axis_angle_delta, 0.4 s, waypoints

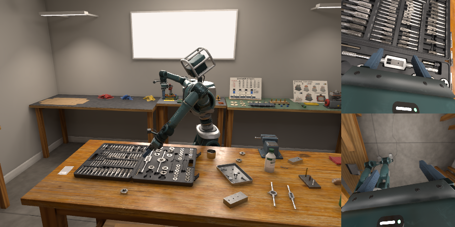R 301 -368 240, 0 1 -100, 0 -100 -1, 110. L 451 485 74, 65 -14 -75, -21 -98 0, 78. Base. Camera 397 1893 756, -7 -95 -29, -100 7 -1

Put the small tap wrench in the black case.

right position: 0.0 0.0 0.0
left position: 0.0 0.0 2.5; rotation: 0.68 0.68 -0.29 0.1; gripper: 3.8
